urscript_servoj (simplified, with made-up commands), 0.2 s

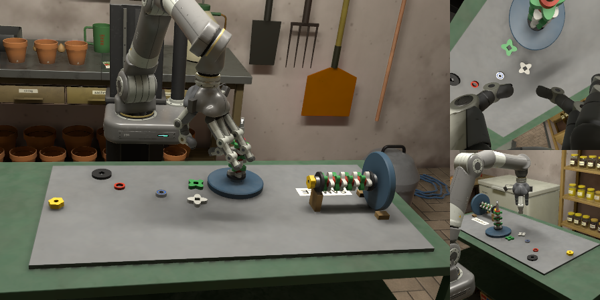R joints -19 25 -5 76 -26 95 -61, 631 159 164, -1 0 -100, 69 73 0, 41, tips 0 -33 158, 30 124 157, 0 31 160, -30 124 157. Torso joints 621. Base. Camera 1807 -28 713, -89 19 -41, 16 98 9
servoj([-0.3329, 0.4425, -0.0918, 1.3265, -0.4530, 1.6540, -1.0725])
rq_move(187)
set_thumb([0.000, -0.033, 0.158])
set_index([0.030, 0.124, 0.157])
set_middle([0.000, 0.031, 0.160])
set_ring([-0.030, 0.124, 0.157])
set_torso([0.621])
set_base([0.000, 0.000, 0.0000])

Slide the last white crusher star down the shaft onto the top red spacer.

servoj([-0.3384, 0.4651, -0.1017, 1.4291, -0.3769, 1.4819, -0.9092])
set_index([0.030, 0.124, 0.158])
set_middle([0.000, 0.030, 0.160])
set_ring([-0.030, 0.125, 0.157])
set_base([0.000, 0.000, -0.0002])
